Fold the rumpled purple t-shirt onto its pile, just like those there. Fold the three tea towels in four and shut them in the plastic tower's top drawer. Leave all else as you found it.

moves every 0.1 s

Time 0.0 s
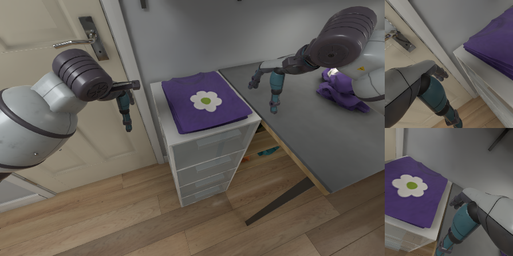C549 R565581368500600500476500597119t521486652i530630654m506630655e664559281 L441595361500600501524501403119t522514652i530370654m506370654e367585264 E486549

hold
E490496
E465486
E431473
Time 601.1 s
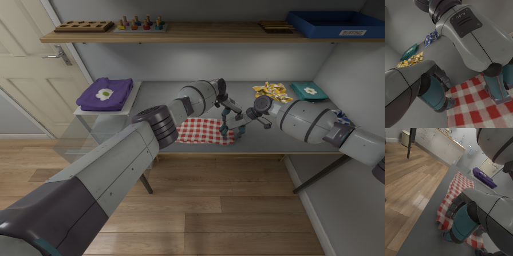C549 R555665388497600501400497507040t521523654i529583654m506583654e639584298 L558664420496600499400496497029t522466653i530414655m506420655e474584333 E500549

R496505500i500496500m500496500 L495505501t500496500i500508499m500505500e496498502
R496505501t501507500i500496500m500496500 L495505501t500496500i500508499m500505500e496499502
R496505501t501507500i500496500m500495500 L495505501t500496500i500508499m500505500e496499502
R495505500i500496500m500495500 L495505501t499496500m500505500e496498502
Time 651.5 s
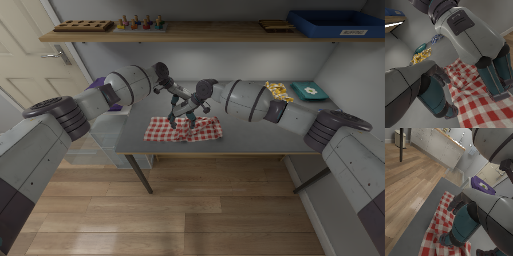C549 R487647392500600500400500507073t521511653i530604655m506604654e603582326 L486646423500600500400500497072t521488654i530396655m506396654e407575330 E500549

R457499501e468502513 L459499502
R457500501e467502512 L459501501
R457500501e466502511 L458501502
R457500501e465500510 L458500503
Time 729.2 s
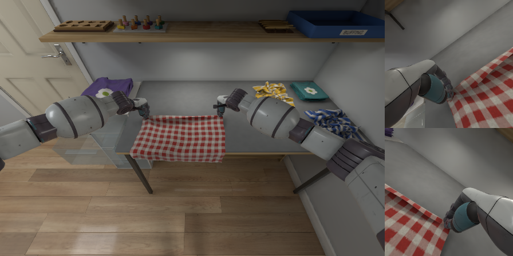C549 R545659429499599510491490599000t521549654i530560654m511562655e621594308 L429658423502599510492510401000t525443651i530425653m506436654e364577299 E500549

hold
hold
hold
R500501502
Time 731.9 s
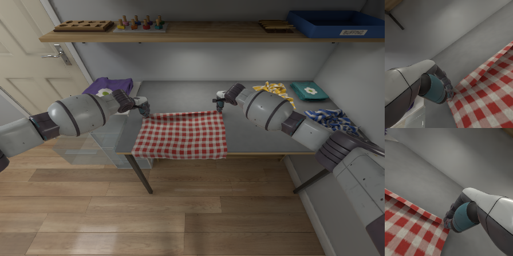C549 R545659440499599510491490599000t521549654i530560654m511562655e614592315 L429658426502599510492510401000t525443651i530425653m506436654e366577300 E500549

R500490494 L500494497e497494499
R500481487501500500500 L500487494501499500500e493492496
R500475484502500500500 L500482493502499500500
R500479482502500500500 L500485491502500500500
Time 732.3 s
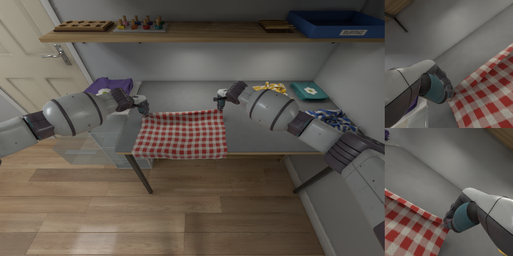C549 R545651435499599512492488599000t521549654i530560654m511562655e619591312 L429653424502599512493512401000t525443651i530425653m506436654e363575299 E500549

R500478485 L499485493
R500478485501500500500 L499485494501500500500
R500478485501500500500 L500485494502500500500
R500479484501500500500 L500485492
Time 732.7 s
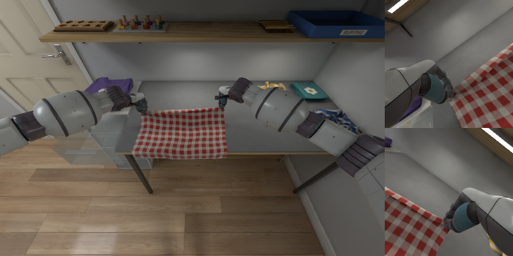C549 R545642428499599515492485599000t521549654i530560654m511562655e625589308 L429646421501599515493515401000t525443651i530425653m506436654e360573295 E500549

R500483481502500500500 L500488489501500500500
R500489477503500500500e516497487 L500492486501500500500
R500493474503500500500e517499485 L500496483501500500500
R500492475504500501500e516500484 L500494484502500500500
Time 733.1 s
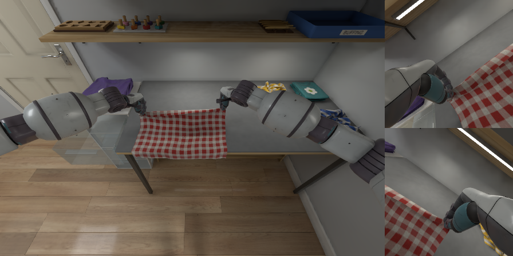C549 R545637419499598520492480598000t521549654i530560654m511562655e632588303 L429643415501599517493517402000t525443651i530425653m506436654e356571291 E500549

R500493475504500501500e515501484 L499495484
R500492475504500500500e514500484 L500495484
R500492475503500500500e513500485 L500495484501500499500
R500493475503500500500e513500485 L499495484
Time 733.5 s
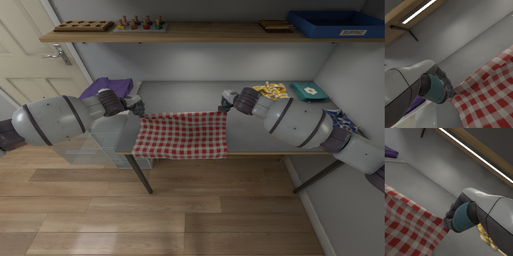C549 R545633409498597526492474596000t521549654i530560654m511562655e638589296 L429640408502598519493519402000t525443651i530425653m506436654e352570286 E500549

R500493475503500500500e513500485 L500496484501500500500
R500493475504500500500e512500484 L500495484
R500499475504500500500e511502483 L500500485
R500507475505500501500e510506481 L500507485
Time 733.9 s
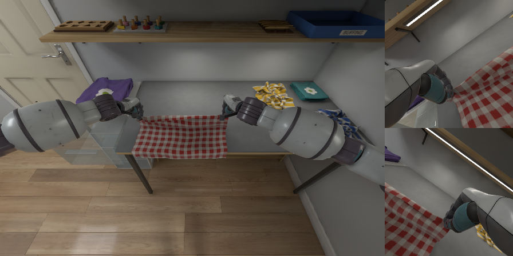C549 R545632398497595532492468594000t521549654i530560654m511562655e643589289 L429640401502598519493520402000t525443651i530425653m506436654e349569282 E500549

R500511476505500501500 L500510485499500500500
R500510477505500500500 L500508485498501500500
R500509476505500500500 L500508485
R500510475505500500500 L499509485498500500500
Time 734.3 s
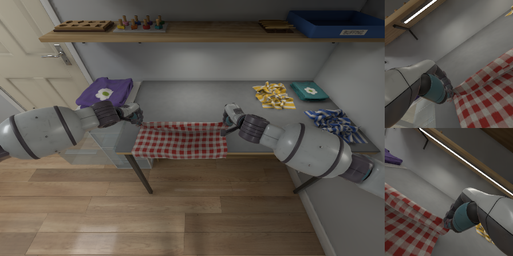C549 R545636388497592539492461592000t521549654i530560654m511562655e647592280 L429644395502598517492518402000t525443651i530425653m506436654e348570278 E500549

R500511476505500500500 L499509485e497498494
R500510476505500500500 L500508485499500500500
R500510476505500501500e507505481 L500509485498500500500
R500512476505500501500e506506482 L500510485
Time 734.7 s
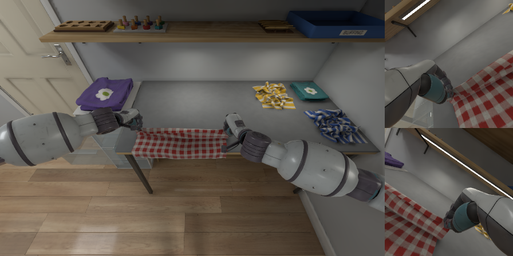C549 R545640378496589546493454588000t521549654i530560654m511562655e650595272 L429647388502599515492515401000t525443651i530425653m506436654e346570275 E500549

R500516479506500500500e503508482 L500511488498500500500
R500520482506500500500 L500512490498499501500
R500523483505500500500 L500514491497499501500
R500524483505500500500 L500514491
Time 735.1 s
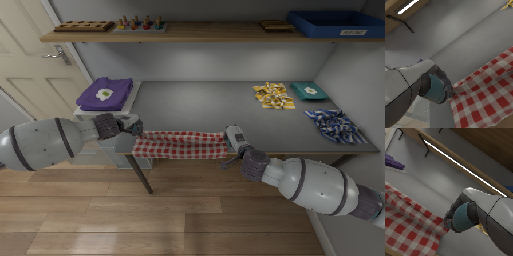C549 R545648370495585553493447584000t521549654i530560654m511562655e651599264 L429653384501599512493512401000t525443651i530425653m506436654e346571274 E500549

R500522484505500500500 L499513491498499500500
R500523483505501500500 L499513490497499500500
R501523483505501500500e498510485 L500513491
R500522484505500500500e499508487 L500513492498500500500
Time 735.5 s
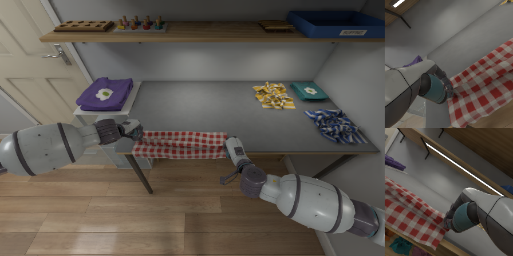C549 R545658363496581559493441580000t521549654i530560654m511562655e650604257 L429659380501600509494509401000t525443651i530425653m506436654e346573273 E500549

R500513491 L500509495
R500505497
hold
hold
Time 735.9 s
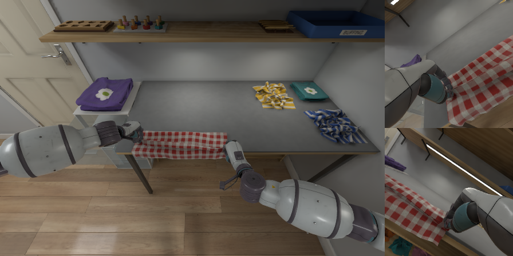C549 R545660362495580560493440579000t521549654i530560654m511562655e650605255 L429660379501600508494508401000t525443651i530425653m506436654e346573272 E500549

hold
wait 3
R500501499504500501500 L499500498505500500500
R500502497508500501500 L499499496511500500500
R500504495510500501500 L499500494514500499500
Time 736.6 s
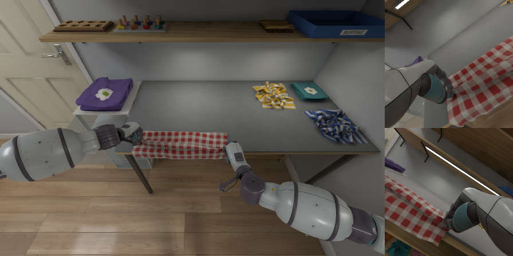C549 R545660361494576564494436576000t521549654i530560654m511562655e649607253 L429660378501599515494515401000t525443651i530425653m506436654e345574269 E500549

R500502496510500500500 L500499495515500499500
R501503497510501500500 L499500495515500499500e496507483
R501503498510501501500 L499501496515501498500
R500504497510500501500 L499501496514501499500
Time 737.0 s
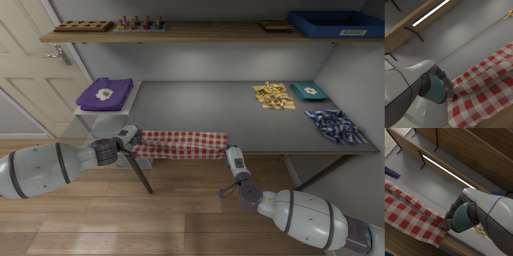C549 R545661361494566575495425566000t521549654i530559654m511562655e648611249 L429659377503593536494536407000t525443651i530425653m506436654e343577262 E500549

R500504496509500500500 L499501495514501499500
R500503496509500500500 L500500495515500499500
R501503497510500501500 L499501495515500498500
R500504497510500501500 L499502496515501498500
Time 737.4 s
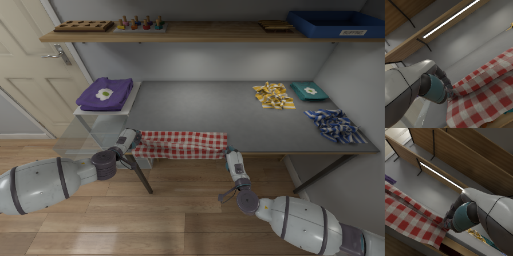C549 R545661359493556583495417555000t521549654i530559654m511562655e645614246 L428659376504584554494554416000t525443651i530425653m506436654e343583256 E500549

R500504498510501501500e494508500 L499502497516501499500
R500503498510501500500 L500501496516500499500
R501503498510500500500 L500501496515500498500e505514493
R501503498509500501500 L499501497515500498500e506513495
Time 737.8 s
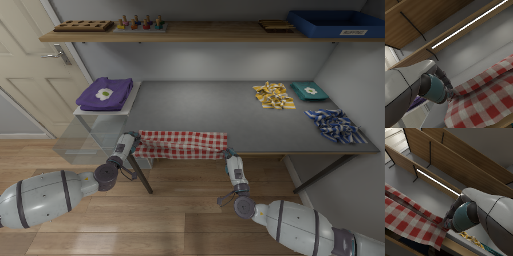C549 R545662358493543590496410543000t521549654i530560654m511562655e643617246 L428659375506571571494571430000t525443651i530425653m506436654e345588251 E500549

R500503498509500501500 L500501497516501499500
R500504498510501501500 L500502496516501499500
R501504498510501500500 L499502497516500498500
R501503498509500500500 L499502497515500498500
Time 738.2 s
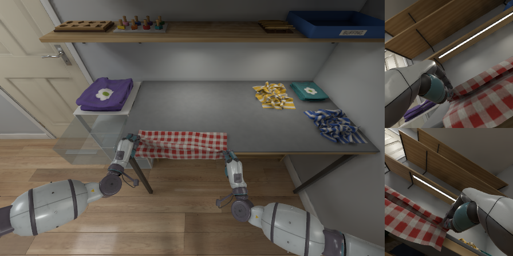C549 R545663358492530595498405530000t521549654i530560654m511562655e639621246 L428658374508553584495585447000t525442651i530425653m506436654e348595249 E500549

R500503498508500500500 L500501497514500499500
R500503499506501501500 L500501498509500499500
L500501500504500499500
hold
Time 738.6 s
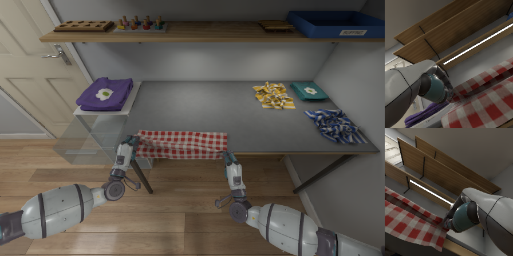C549 R545664357492522597499402521000t521549654i530559654m511562655e636624247 L428658374509541591496591459000t525442651i530425653m506436654e350600249 E500549

hold
hold
Rt505539481i498478489m496487493 L500499499501500500500t502471485i499518493m500511494
R500500500501500500500t503523490i499491495m496496496 L500498498t500486493i499510496m500502497
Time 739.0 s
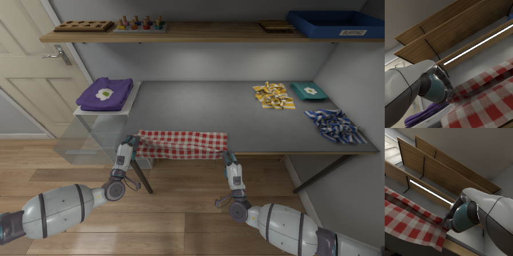C549 R545664357492522597499402522000t520550654i530560654m507562655e636624247 L428658373509540591496592460000t524442651i530425653m505436654e351600249 E500549

R500500500502500500500t501497498i500511501m498512500 L499498498501500500500t498510500i500499500m500488500
R500500500503500500500t501482500i500522501m500517500 L499498498502500500500t497524502i500492501m501481501
R501500499t501480500i500520501m500518500 L499498498502500500500t497526502i500491502m500482501
R501500499501500500500t500485501i500515500m499513500 L500498497502500500500m500490501
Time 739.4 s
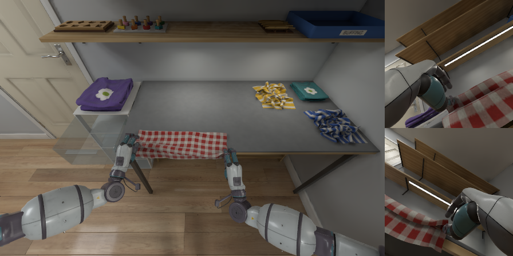C549 R545664357492519598499402519026t521534653i530580655m506580654e635624247 L428657373509538592496592462028t522465653i530417655m506417654e350600248 E500549

R500500499501500500500t500496500i500505500m500506501 L501498497502500500500t499506500i500498500m500497500
R500501499502500500500 L501499497
R500501499 L500499497501500500500t500499500m500501500
R500500499501500500500 L500499496
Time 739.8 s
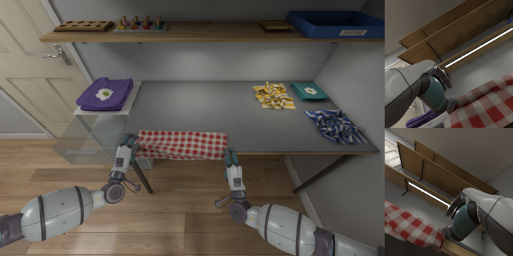C549 R545664357492517598499401517031t521532653i530583655m506584655e635625247 L428656371509536593496593464031t521468653i530417654m506416654e350600248 E500549

R499500499501500500500 L500499496
R500500498502500500500 L500499496
R500500499
hold
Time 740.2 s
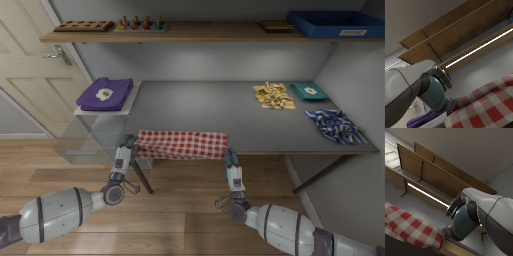C549 R545664356492515599499401515031t521532653i530583655m506584655e635625247 L428656370509536593496593464031t521468653i530417654m506417654e350600247 E500549

hold
hold
R500501497 L500501493501500499500
R500502494501500500500 L500503487502500499500
